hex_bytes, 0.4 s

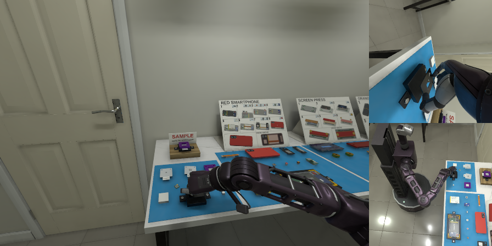R 36 375 345, -10 78 62, -99 0 -15, 29, tips 13 12 92, 13 68 92, 6 38 53, -9 35 47, -18 35 43. Base. Camera 407, 0 35 94, 100 0 0

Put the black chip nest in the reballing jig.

80D7FE81082080680AD4A800800800800800800800800800800800800800800800800800800
